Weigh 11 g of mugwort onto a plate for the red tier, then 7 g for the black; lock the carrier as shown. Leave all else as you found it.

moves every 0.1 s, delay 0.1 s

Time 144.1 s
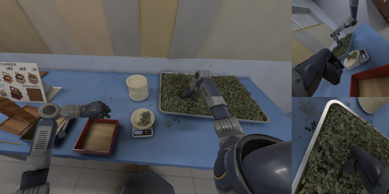C547 R582646372548586486422550538000t513549622i522546624m502548625r488547622l473549609e588604299 L449621326545586525415549482000t521456580i517453624m506457575r490460566l478462560e405622243 E488547

hold
hold
hold
R500489499
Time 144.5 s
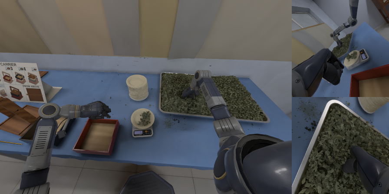C547 R582646373548586486422550538000t512549622i522546624m502548625r488547622l473549609e588604299 L449621326545586525415549482000t521456580i517453624m506457575r490460566l478462560e405622243 E488547

R499479499
R499476499
R500477499
R500476499
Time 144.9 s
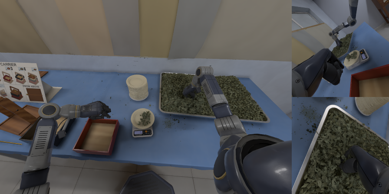C547 R582640372548586486422550538000t512549622i522546624m502548625r488547622l473549609e589602300 L449621326545586525415549482000t521456580i517453624m506457575r490460566l478462560e405622243 E488547

R500476499
R500476499
R499478498
R496480498
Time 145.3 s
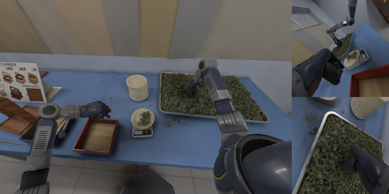C547 R582629373548586486422550538000t512549622i522546624m502548625r488547622l473549609e590598303 L449621326545586525415549482000t521456580i517453624m506457575r490460566l478462560e405622243 E488547

R492483497
R487487496e499494505
R482491495
R480493495
